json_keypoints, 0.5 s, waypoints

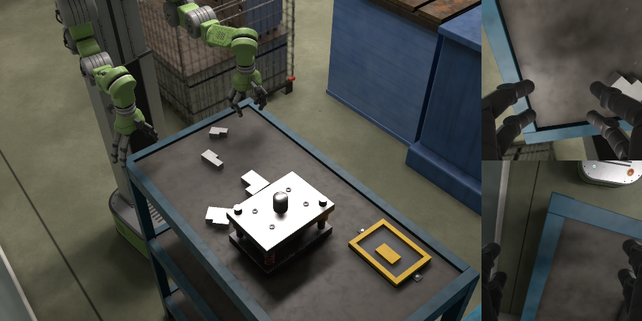R 443 -302 1051, 0 0 -100, -17 99 0, 126, tips 18 -74 147, 18 74 147, -18 74 147, -18 -74 147. L 562 85 1051, 0 0 -100, -34 -94 0, 59, tips 18 38 147, 18 -37 147, -18 -37 147, -18 37 147. Base. Camera 1607 -893 2152, -55 48 -69, 70 71 -5
{"right": {"points": [443.5, -301.6, 1171.1, 455.7, -374.0, 1051.2, 431.2, -229.9, 1050.9], "thumb": [18.4, -73.8, 146.7], "index": [18.4, 73.6, 146.7], "middle": [-18.4, 73.6, 146.7], "ring": [-18.4, -73.6, 146.7]}, "left": {"points": [561.5, 84.7, 1170.6, 548.3, 47.9, 1050.5, 574.9, 122.1, 1050.7], "thumb": [18.4, 37.6, 146.7], "index": [18.4, -37.3, 146.6], "middle": [-18.4, -37.3, 146.6], "ring": [-18.4, 37.3, 146.6]}, "base": [0.0, 0.0, 0.000]}

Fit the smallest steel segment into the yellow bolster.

{"right": {"points": [443.4, -300.9, 1171.3, 455.6, -373.4, 1051.5, 431.1, -229.4, 1051.0]}, "left": {"points": [561.3, 85.7, 1170.6, 548.0, 48.4, 1050.5, 574.8, 123.2, 1050.7], "thumb": [18.4, 38.4, 147.0], "index": [18.4, -37.8, 146.9], "middle": [-18.4, -37.8, 146.9], "ring": [-18.4, 37.8, 146.9]}, "base": [-2.2, 37.0, -0.075]}
